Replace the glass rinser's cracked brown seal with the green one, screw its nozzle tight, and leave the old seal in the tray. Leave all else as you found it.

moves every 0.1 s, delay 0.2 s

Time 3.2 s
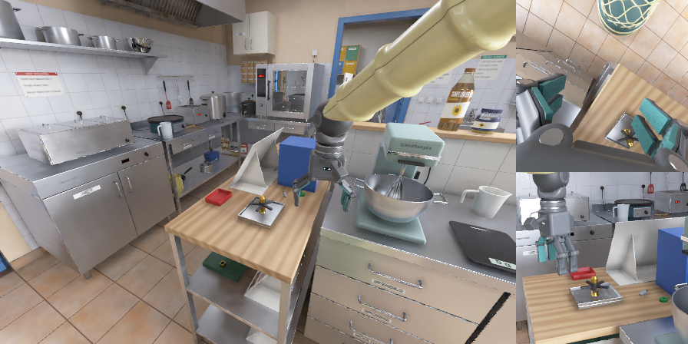C525 R542578367499600500402499519112e569462265

hold
B504500505
B515500519
R499501502 B530501536
R498503505 B542502551
B548503560
B550503562
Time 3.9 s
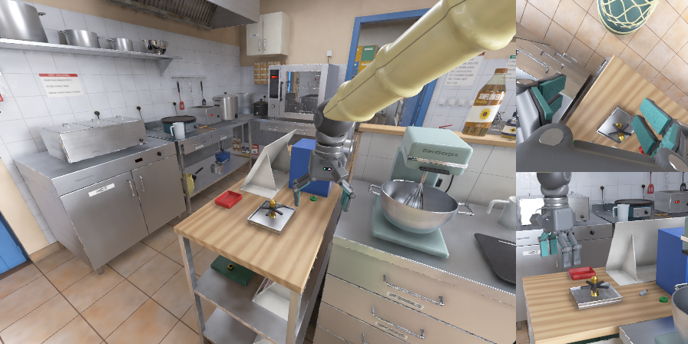C525 R542578368499600500402499519112e569462265

R498498499 B548503557
B541502549
R500500500 B529501533
B515500516
R502497495
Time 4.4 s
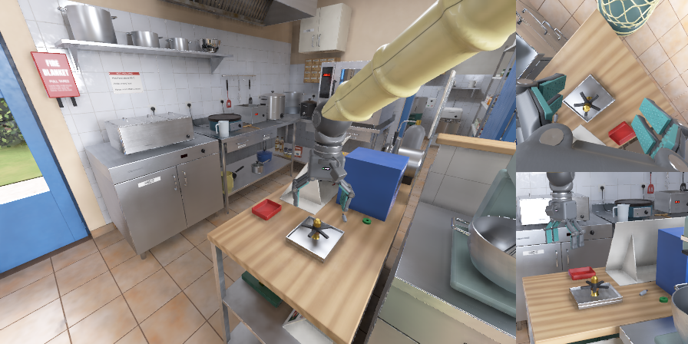C525 R542579367499600499402500519112e569462264

hold
hold
hold
hold
hold
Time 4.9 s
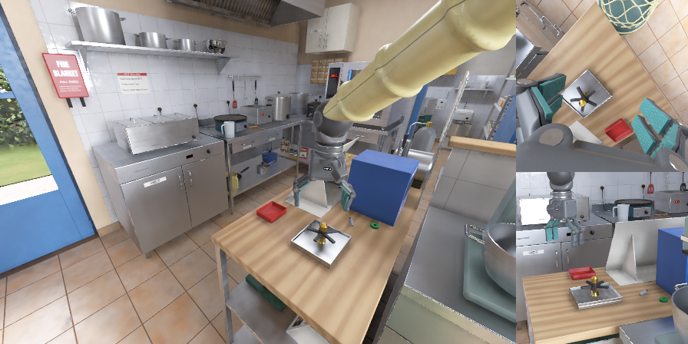C525 R542578367499600500402499519112e569462265

hold
hold
hold
R503505505500503500493
R507512512500507500477
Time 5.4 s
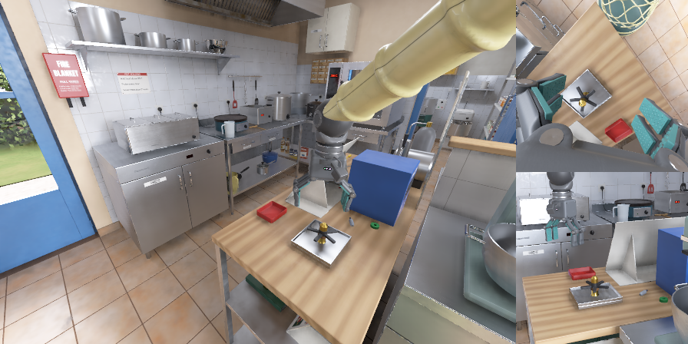C525 R542578368499600500402499520112e569462266

R512521522500512500500
R516526527500516500472
R518529529500518500500
R518529530501518499479
R518529530501518499500
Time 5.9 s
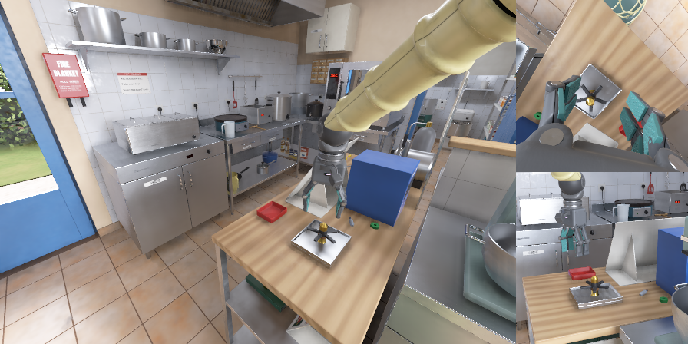C525 R550591380499600500410499544069e565467278

R517527529501517499489
R514522523500513500500
R509515515500509500500
R505507507
hold
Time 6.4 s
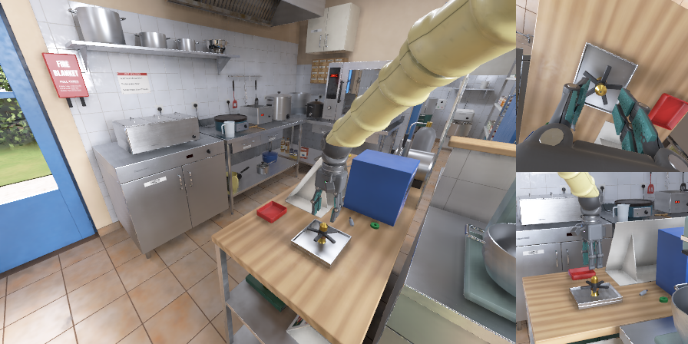C525 R557603392500600499424500565050e562475293

hold
hold
R500509499
R499518499
R499526499
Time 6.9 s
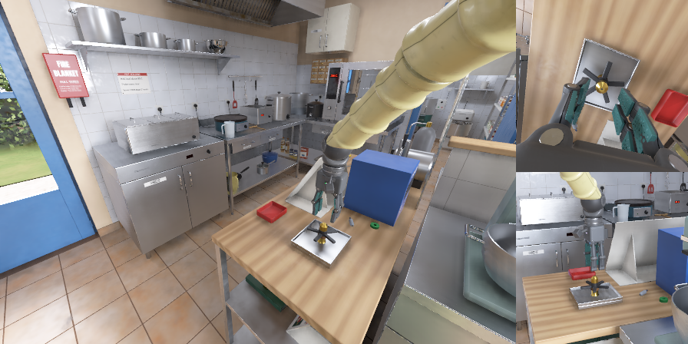C525 R557604392500600500424500564050e561476294

R500527499
R500521499
R500514499e502505506
R500506500e502502503
Re501500501
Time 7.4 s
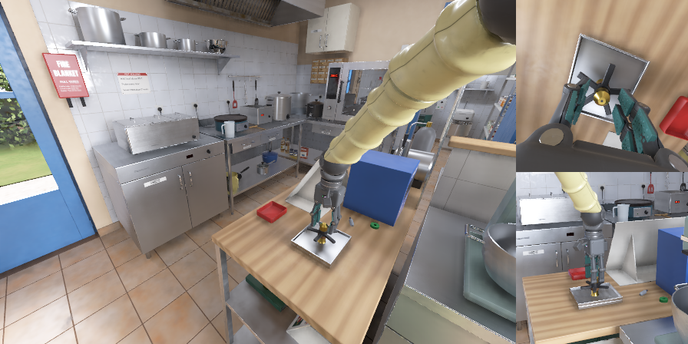C525 R557616392500600500424500564050e562480300

hold
R499500499500501500466
hold
R500500500
hold
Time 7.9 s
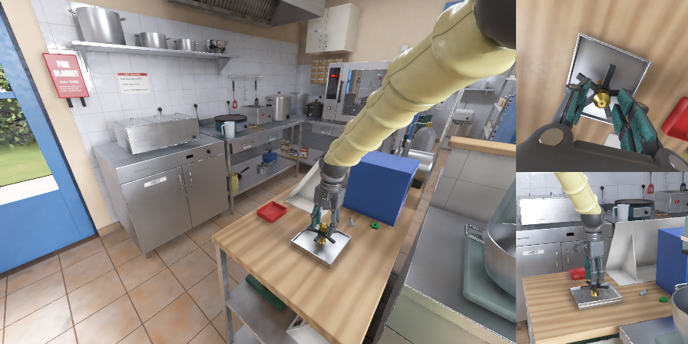C525 R557616392500600500424500565027e561480300

hold
hold
R500500500501487500500
R500500500500474500490
R500500500500461500500
R500500501500452500500
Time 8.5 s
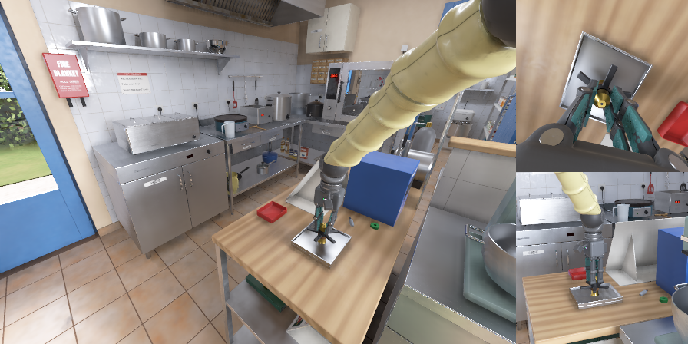C525 R557616392500600500414500551024e566480300

R500500501500448500500e547510501
R499500501499447500500
R499500501499447500500
R499500501500447501500
R499500501500447501500
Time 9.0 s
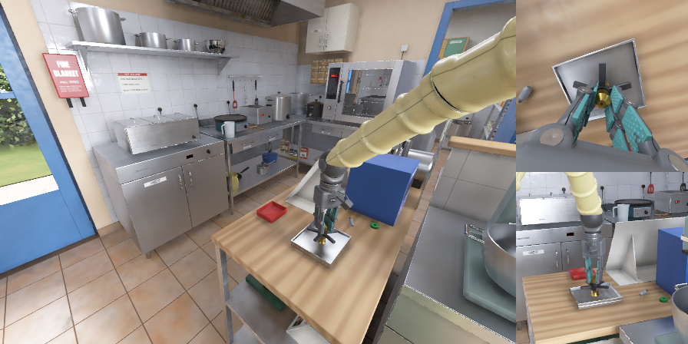C525 R557616392501600500408501460024e587485301

R499500501499447501500
R498500501499447501500e542523503
R498500501499447501500
R498500500499447501500
R498500500499447501500
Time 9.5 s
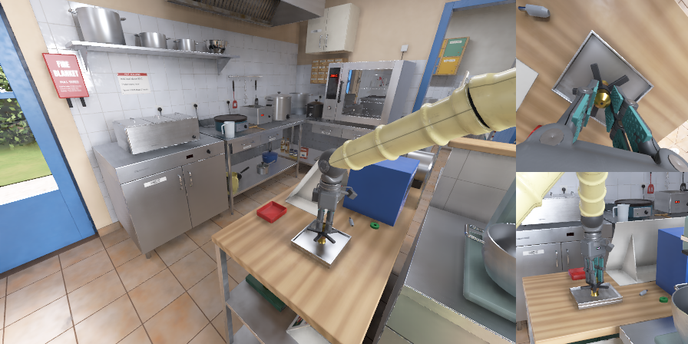C525 R557616392501600500482501402024e607495302

R498500500499447501500e532527504
R498500500499447501500
R498500500498448501500
R497500500499447501500
R497500500499447500500e521525505
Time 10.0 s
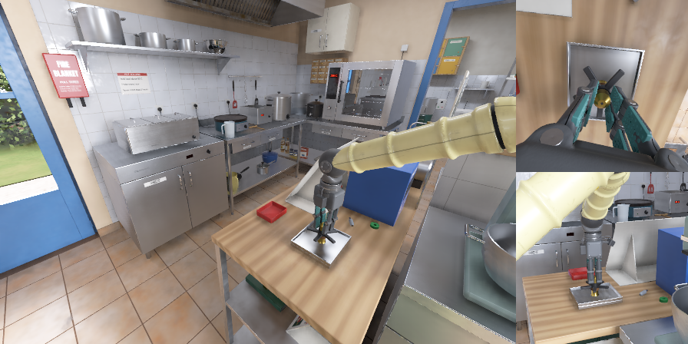C525 R558616392501600501578500438024e622507304

R497500500499449500500
R498500500499460501500
R498500500499473500514
R498500500499487500510
hold
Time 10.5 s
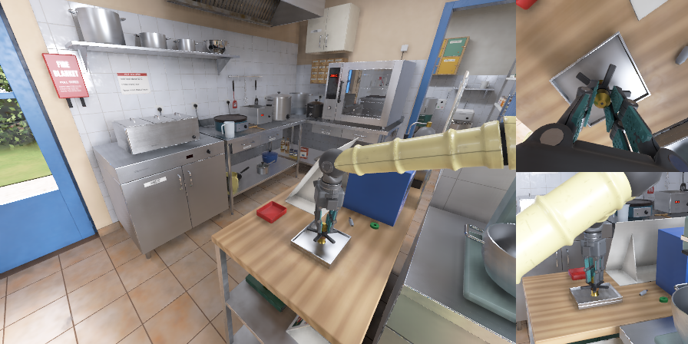C525 R557616392501600501600499505035e630517305

R499500500500499501500
hold
hold
R500499500500513500500
R501499499500527500500e494491498
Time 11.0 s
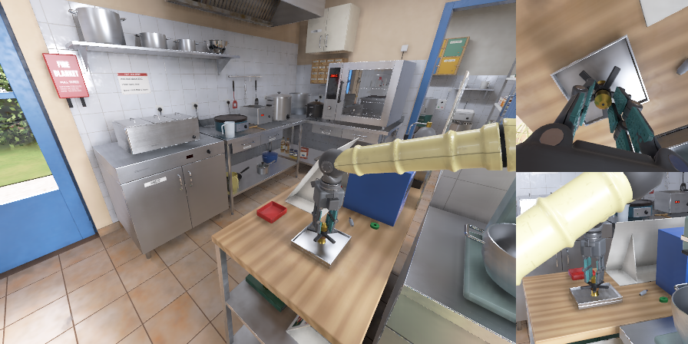C525 R557616392500600500600500507034e630517305

R501499499500540500500
R500500499500550500500
R500499500500555500500e481478496
R499499500500556500500
R500499500500556500500e477478497
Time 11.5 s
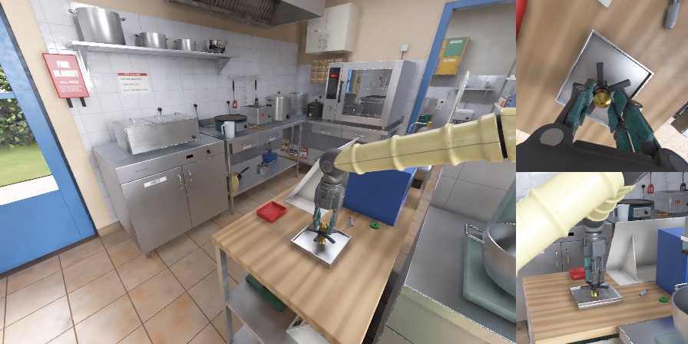C525 R557616392500600500577500436034e623509304

R500499500500555499500
R500500500500555499500
R500500500501555500500e471477496
R500500500501555500500
R500500499500555500500
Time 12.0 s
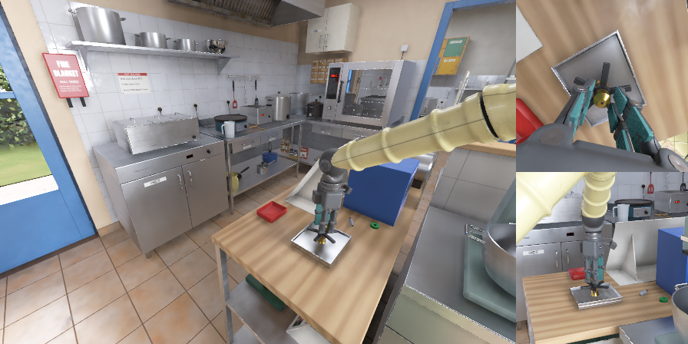C525 R557616392500600500484500401034e609496302

R499499500500556500500e463479497
R499499500500556499500
R500500500500556500500
R500499500501555500500
R500499500500555499500e457487498
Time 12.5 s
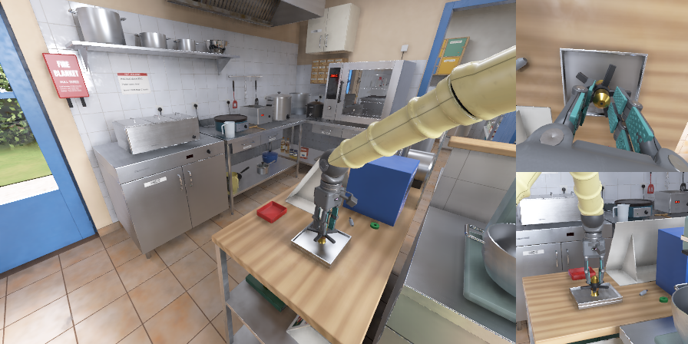C525 R557616392500600500407500464034e588486301

R500499500500555499500
R500501500500555500500
R500500500501555500500
R499499500501555500500
R499499500500555500500
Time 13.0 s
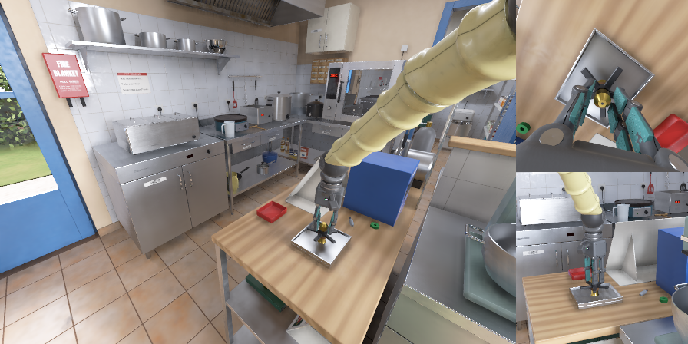C525 R557616392500600500427500569034e564480300

R500500500500556500500e455502501
R501500500500555500500
R500500500500551500500e470503501
R500499500500548499500e485502500
R500500499500546500500e493501500
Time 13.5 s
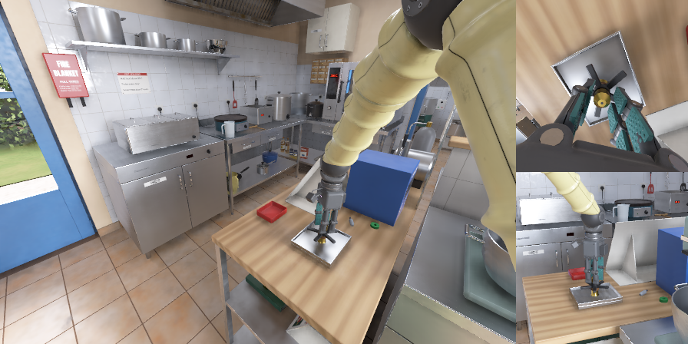C525 R557616392500600500510500600034e542481300

R500500499500546500500e501500500
R500500500500543500500e502499500
R500500500500534500500e503499500
R500500500500523500500e500500500
R500500500500511500500
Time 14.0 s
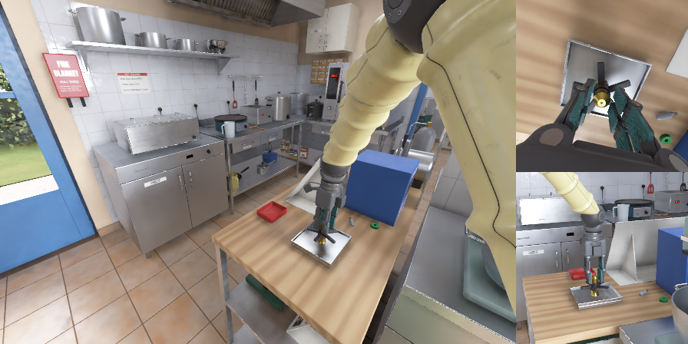C525 R557616392500600500580500560034e541481300

hold
hold
R500500500500500500483
hold
hold
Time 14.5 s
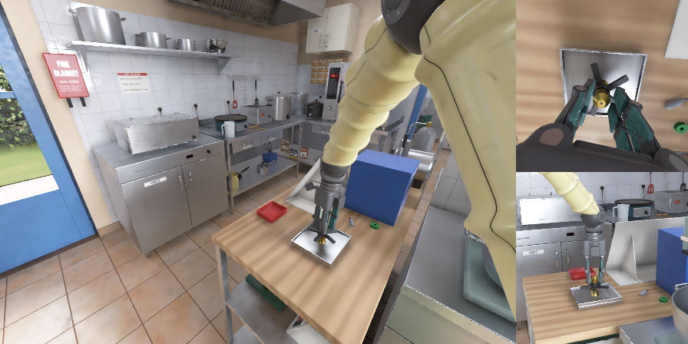C525 R557616392500600500583500555033e541481300

hold
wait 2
R500500500501487499490
R500499500500473499500
R500500500500460500500e536496498
R500500500500450501500
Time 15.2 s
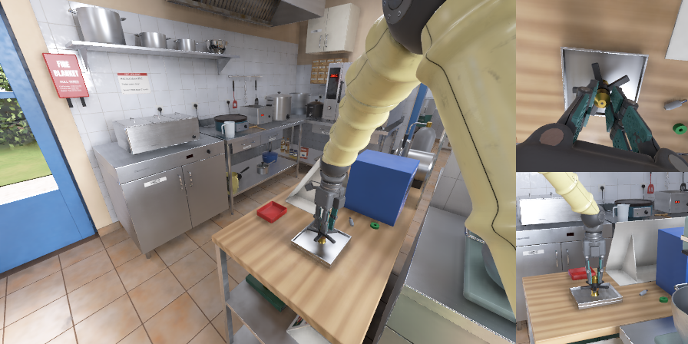C525 R557616392500600500576500565024e544481300

R500500500500445501500
R499500500499444501500e551501500
R499500500499445501500
R499500500499445501500
R499500500499445501500e550511502
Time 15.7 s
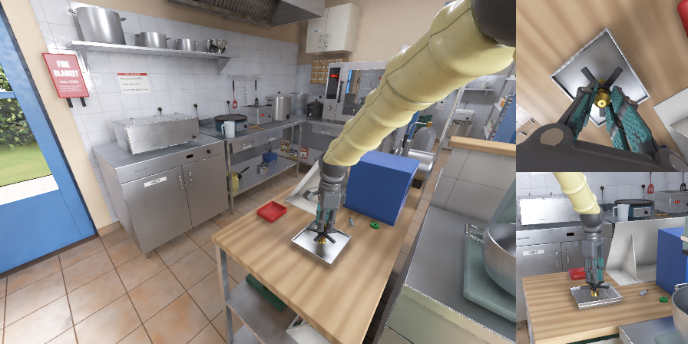C525 R557616392501600501491499600024e568480300

R499500500499445501500
R499500500499444500500
R499500500499444500500e546518503
R499500500499444500500
R499500500499445500500
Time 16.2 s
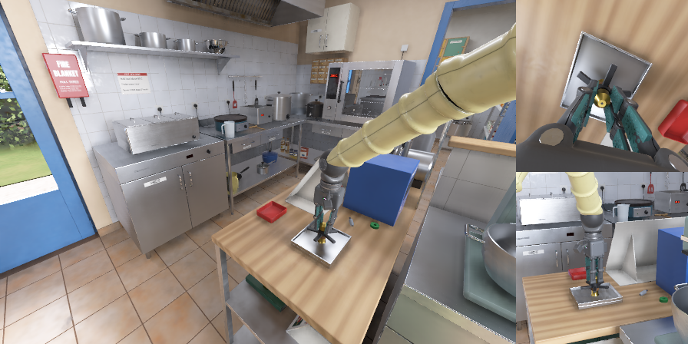C525 R557616392500600501410500543024e592487300

R499500500499445500500e540524504
R499500500499444500500
R499500500499445501500
R499500500499445501500e533526504
R499500500499445500500
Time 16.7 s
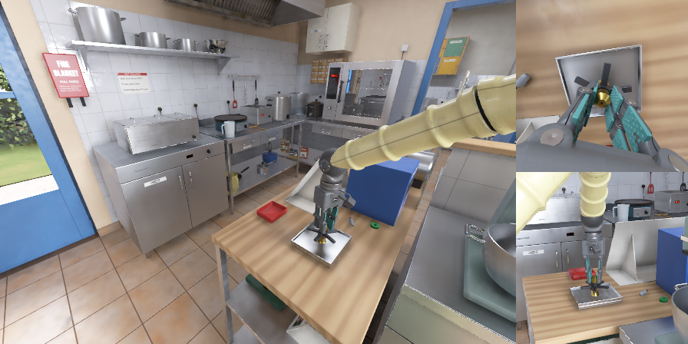C525 R557615392501600501417501445024e612498302

R499500500499444500500e528526504
R499499500499445500500
R499499500499445500500
R499499500499444500500e520525504
R499499500498444500500
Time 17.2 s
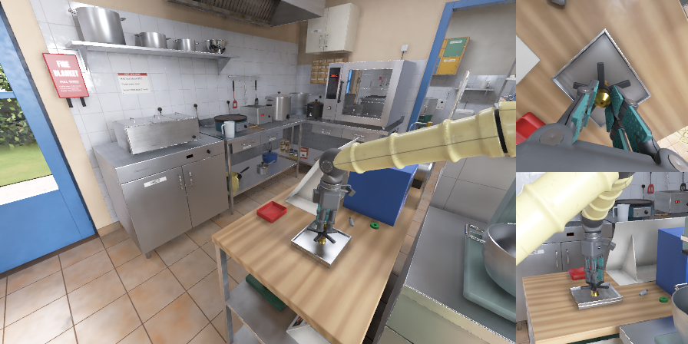C525 R558616392501600501504501400024e625511304

R499499500498445500500e516523504
R499499500499445500500
R499499500499445500500e513520503
R499499500499447500500
R499499500500459500500
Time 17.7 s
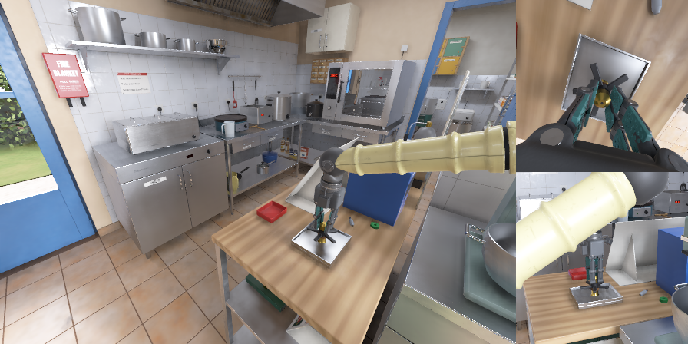C525 R558615392500600500588500452024e634523305

R499499500500472500514e506509501
R499499500500485500510
hold
R499500499
R499500499500501500500
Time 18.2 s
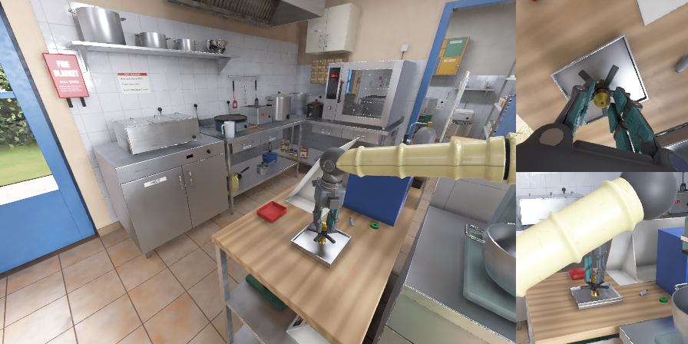C525 R558615392500600500600500506038e637527306

R500500500500511500500
R500500500500524500500
R499499500500538500500e493489499
R499500499500548500500
R500500500500553500500e489483498
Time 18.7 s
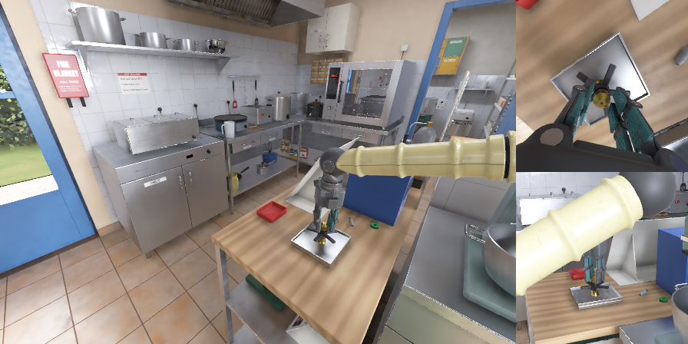C525 R558615392500600500596500474034e635524306

R500500500500555500500
R499499500501555500500e485480497
R499499500501555500500
R500500499500555500500e482479497
R500500500500555500500
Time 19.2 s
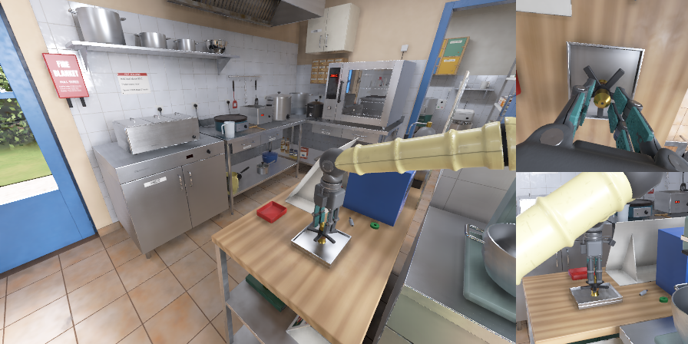C525 R558615392500600500539500408034e627513304

R499500500500556500500e479478498
R499499500500556500500
R500499500500555500500e475477497
R500500500500555500500
R500499500500555500500e469477497
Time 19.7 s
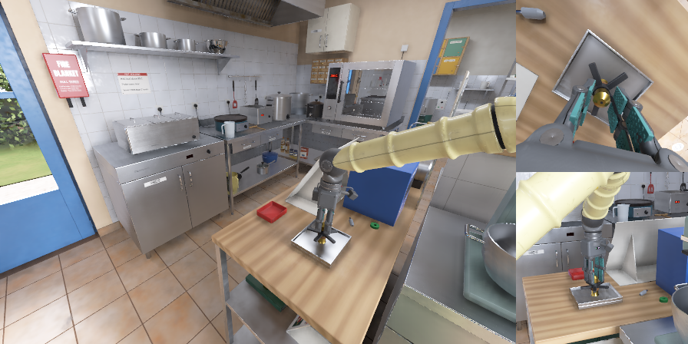C525 R557616392500600500441500420034e615501303

R500499500500555499500e467478497
R500500500500556499500
R499500500501556500500
R499499500501555500500e462481497
R500499499500555500500
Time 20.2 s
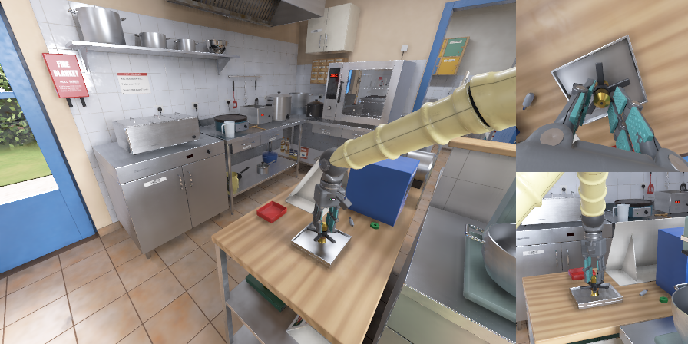C525 R557616392500600500400500510034e597489301

R501500500500555500500
R500500500500556500500e455486499
R499498500500555499500
R500499500500555499500e455491499
R500500500501556500500
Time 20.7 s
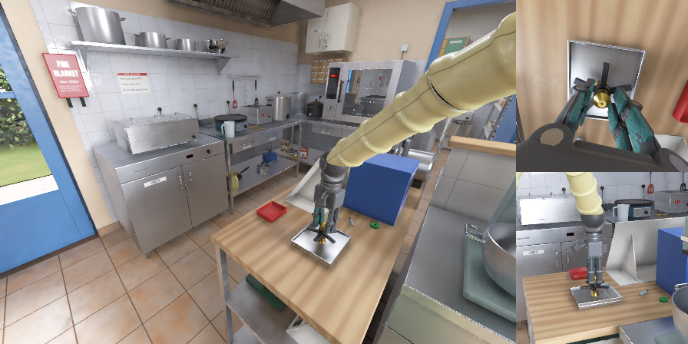C525 R557616392500600500457500590034e574481300

R500500499501555500500
R500499499500555500500e453499500
R499498500500555500500
R500499500500543500500
R500500500500530499500e476503501
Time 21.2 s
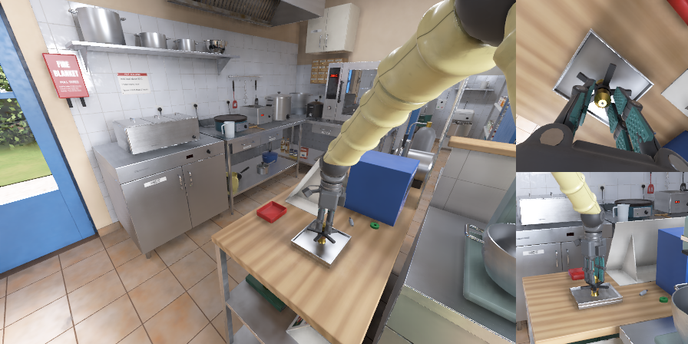C525 R557615392499600500564500577034e549480300

R500500500500516499500
hold
R500500500500501500500
R500500499500500500483
hold
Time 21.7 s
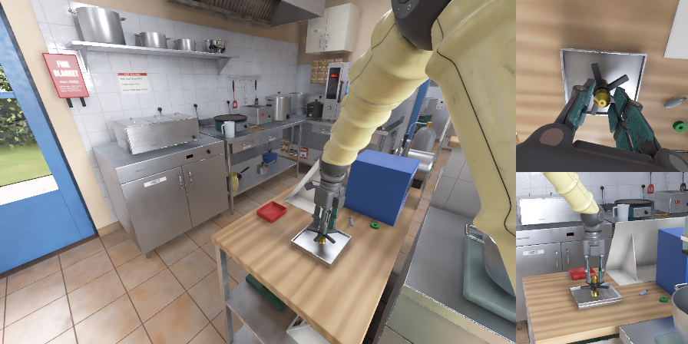C525 R557615392500600500583500555034e542481300

hold
hold
hold
hold
R499500500500487500490
R499500500500473500500
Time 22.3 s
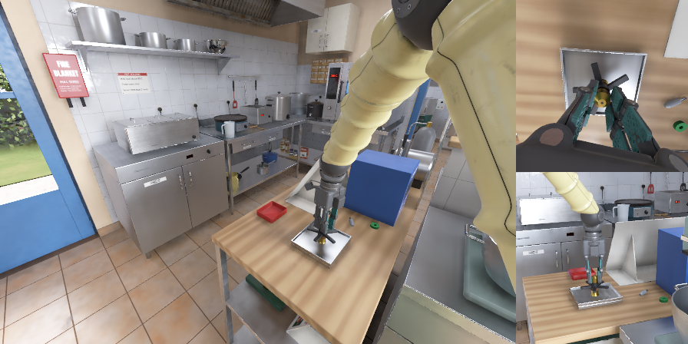C525 R557615392500600500583500555024e542481300

R500500500500460501500
R499500500499450501500
R499501500499444501500e550501500
R499501500499444501500
R499501500499444501500e553506501
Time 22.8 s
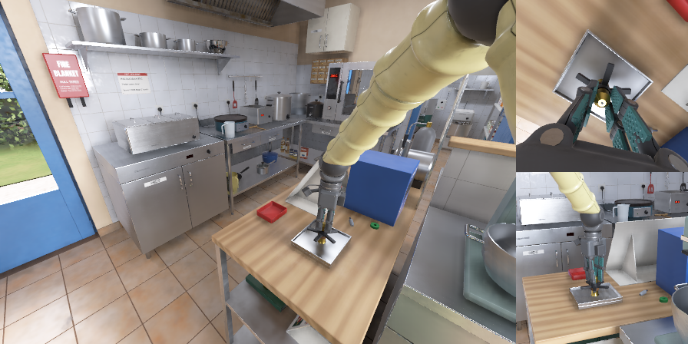C525 R557615392501600500523499597024e559480299

R499501500499445501500
R499501500499444501500
R499501500499444501500e550515503
R499501500499444501500
R499501500499444500500e547520504
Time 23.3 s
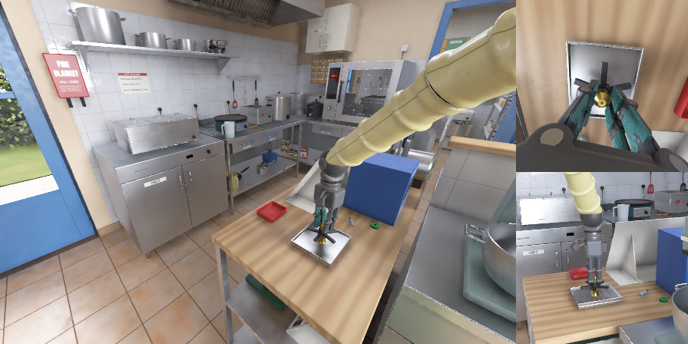C525 R557615392500600501421500561024e584484300

R499501500499445500500
R499501500499445501500
R499501500499444500500e540524504
R499501500499444500500
R499501500499444501500
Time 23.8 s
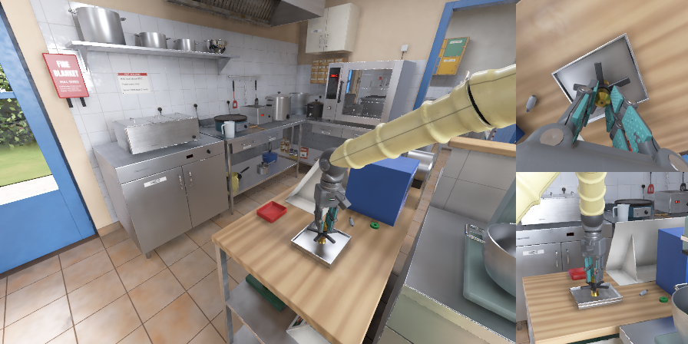C525 R557615392501600501407501464024e606494301

R499501500499444501500e532526504
R499500500499444500500
R499500500499444500500e527527504
R499500500499445500500
R499500500499444500500e522526504
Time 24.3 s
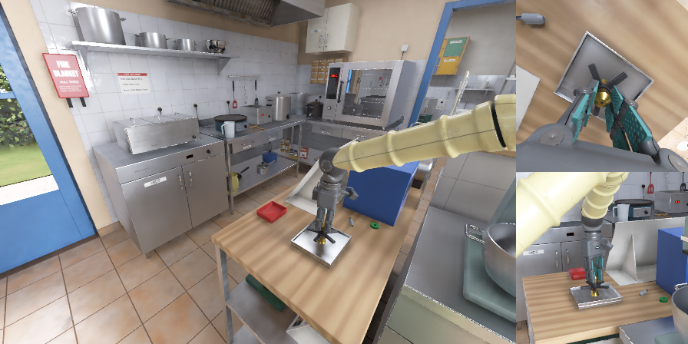C525 R557615392500600501483501401024e622507303

R499500500499444500500
R499500500498445500500e518524505
R499500500498445500500
R499500500499445500500
R499500500500445500500e512520503
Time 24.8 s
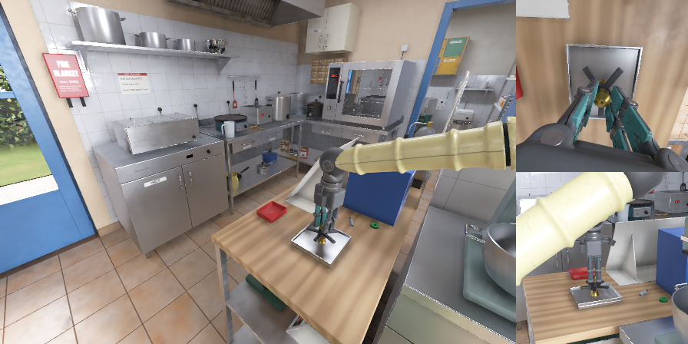C525 R558615392500600500569500428024e632519305

R499500500500447500500
R499500500500459500500e508515503
R499500500500472500514
R499500500500485500510
hold
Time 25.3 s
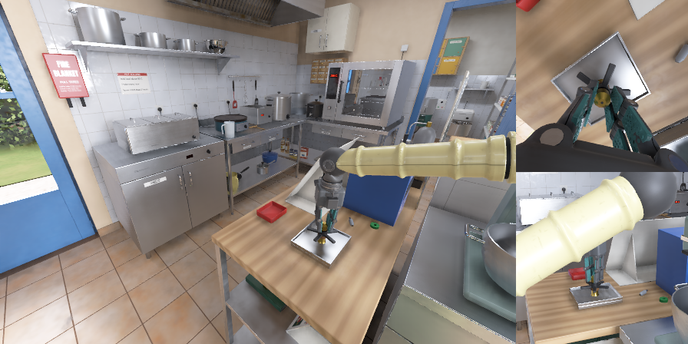C525 R558615392500600500600500501024e637527306

R499500500500499500500
R500500500500501500500
R500499500500512500500
R500499500500524500500e496494500
R499499500500537500500
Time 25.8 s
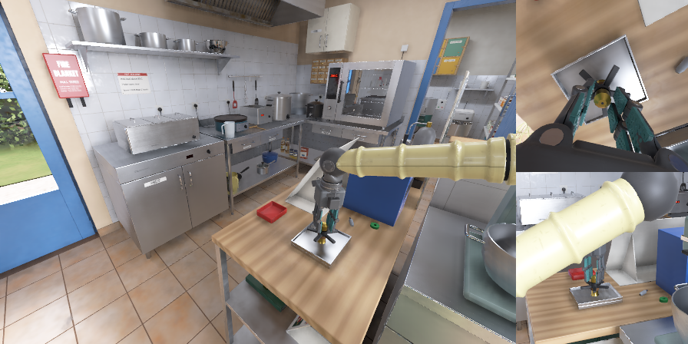C525 R558615392499600500600501499034e636527306

R499501500500547500500e490485499
R499500500500553500500
R500499500500555500500e487482497
R500499500500555500500
R500500499500555500500e485480497
